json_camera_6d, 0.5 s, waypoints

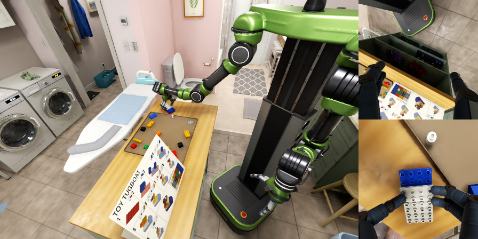R -93 -107 1432, 7 76 65, -78 45 -44, 44, tips 0 -30 129, 12 30 131, -12 30 131. L 341 319 700, -19 50 84, -4 85 -52, 126, tips 0 75 145, 12 -74 147, -12 -74 147. Base. Camera 880, -6 -76 -65
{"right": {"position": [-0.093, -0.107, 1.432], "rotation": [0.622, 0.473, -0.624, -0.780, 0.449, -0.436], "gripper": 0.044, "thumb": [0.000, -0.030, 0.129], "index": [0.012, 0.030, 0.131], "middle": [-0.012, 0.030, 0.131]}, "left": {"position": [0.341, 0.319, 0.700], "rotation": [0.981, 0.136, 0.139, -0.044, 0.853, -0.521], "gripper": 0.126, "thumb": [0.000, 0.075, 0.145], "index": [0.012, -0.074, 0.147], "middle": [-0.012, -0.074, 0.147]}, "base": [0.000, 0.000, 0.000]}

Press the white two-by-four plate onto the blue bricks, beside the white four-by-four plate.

{"right": {"position": [-0.091, -0.091, 1.444], "rotation": [0.622, 0.473, -0.624, -0.780, 0.449, -0.436], "gripper": 0.029, "thumb": [0.000, -0.016, 0.123], "index": [0.012, 0.018, 0.127], "middle": [-0.012, 0.018, 0.127]}, "left": {"position": [0.342, 0.319, 0.700], "rotation": [0.981, 0.136, 0.139, -0.044, 0.853, -0.520], "gripper": 0.126, "thumb": [0.000, 0.075, 0.145], "index": [0.012, -0.074, 0.147], "middle": [-0.012, -0.074, 0.147]}, "base": [0.000, 0.000, 0.000]}
